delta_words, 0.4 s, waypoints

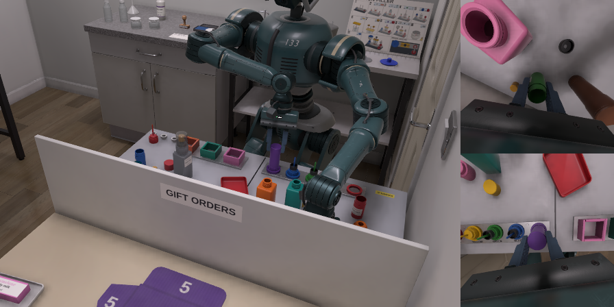R 163 701 1086, -5 98 -21, -97 0 22, 34. L 213 759 683, 0 100 0, 100 0 -5, 31. Base. Camera 795, 1 56 83, 100 -3 0

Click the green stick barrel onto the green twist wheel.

R down 3 tipaway 1 close 10 L up 3 near 1 tipaway 0 close 10 B500500500
